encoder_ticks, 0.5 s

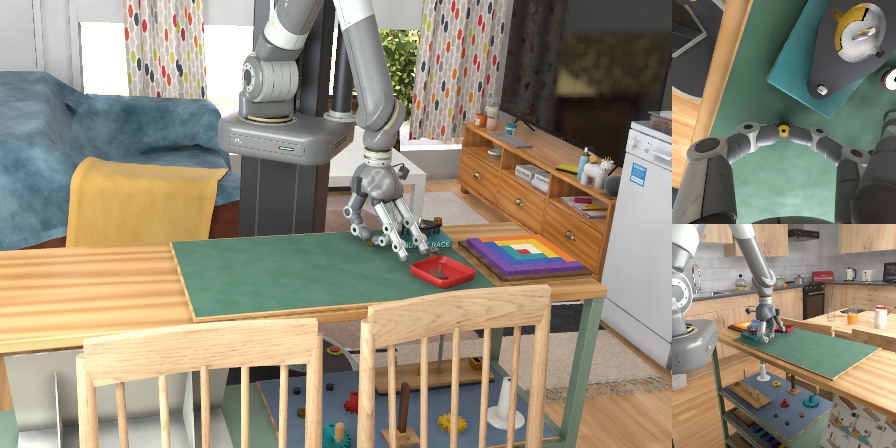R joints -51 28 0 120 -7 36 -20, 352 385 861, 1 1 -100, 50 86 1, 10, tips 0 -18 159, 30 125 157, 0 16 161, -30 125 157. Torso joints 743. Base. Camera 1933 750 1494, -90 -26 -35, -29 95 6
1466,2363,2045,3411,1966,2455,1823,10,0,-18,159,30,125,157,0,16,161,-30,125,157,743,0,0,2048

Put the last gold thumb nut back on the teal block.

1467,2364,2045,3411,1967,2455,1823,0,0,-15,156,30,111,168,0,11,158,-30,111,168,743,0,0,2048
